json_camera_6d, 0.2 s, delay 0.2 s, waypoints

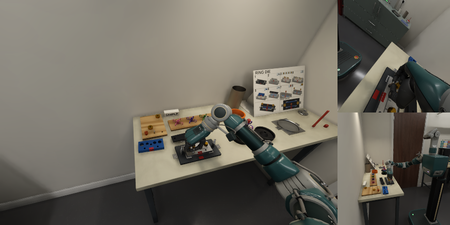R 113 178 591, 0 79 62, -97 15 -19, 0, tips 17 35 106, 19 54 108, 7 44 66, -10 41 59, -22 40 54. Base. Head -11 38. Camera 552, 0 -79 -62
{"arm": {"position": [0.113, 0.178, 0.591], "rotation": [0.241, 0.598, -0.764, -0.971, 0.148, -0.190], "gripper": 0.000, "thumb": [0.017, 0.035, 0.106], "index": [0.019, 0.054, 0.108], "middle": [0.007, 0.044, 0.066], "ring": [-0.010, 0.041, 0.059], "little": [-0.022, 0.040, 0.054]}, "base": [0.000, 0.000, 0.000], "head": [-0.195, 0.662]}

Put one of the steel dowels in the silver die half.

{"arm": {"position": [0.113, 0.179, 0.592], "rotation": [0.229, 0.599, -0.767, -0.973, 0.143, -0.180], "gripper": 0.001, "thumb": [0.018, 0.038, 0.105], "index": [0.020, 0.052, 0.107], "middle": [0.007, 0.044, 0.066], "ring": [-0.011, 0.042, 0.059], "little": [-0.021, 0.040, 0.054]}, "base": [0.000, -0.001, 0.001], "head": [-0.193, 0.662]}
